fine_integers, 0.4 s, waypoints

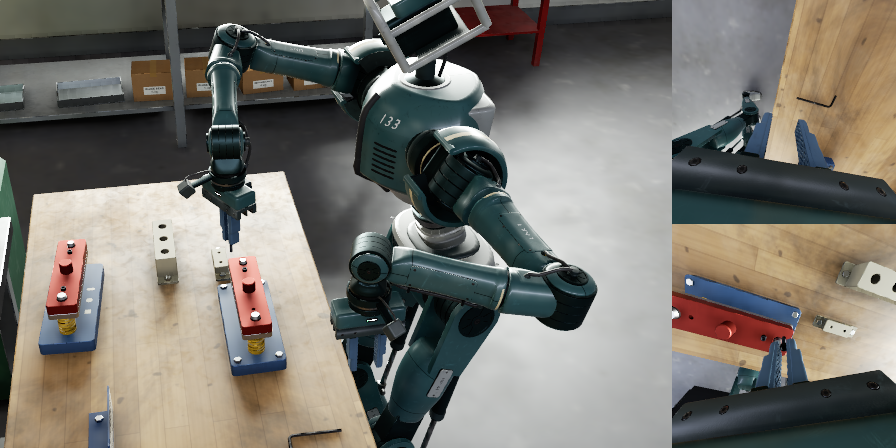R 427 20 170, 0 -1 -100, 41 -91 1, 9. L 296 429 168, 0 -1 -100, 99 -11 0, 32. Base. Camera 703 1416 1154, -28 -78 -56, -95 32 2
42675,1969,16951,30636,6609,10,881,29645,42867,16774,23346,20992,-133,3164,0,0,0

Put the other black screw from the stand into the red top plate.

42585,8406,18502,28520,13111,43,0,29639,42867,16782,23342,20990,-135,3164,-1,1,0
